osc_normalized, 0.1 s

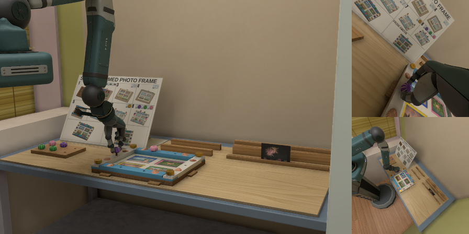R 438 137 866, 2 -2 -100, 94 34 1, 13, tips 15 26 124, 16 64 125, 6 44 63. Base. Camera -268 -1136 1259, 60 78 -19, 79 -61 -1

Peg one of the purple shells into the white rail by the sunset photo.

[-0.001, 0.000, -0.009, 0.000, 0.000, 0.000, 1.00, 0.000, 0.000, 0.000, 0.000, 0.000, 0.000, 0.000, 0.000, 0.000, 0.000, 0.000, 0.000]
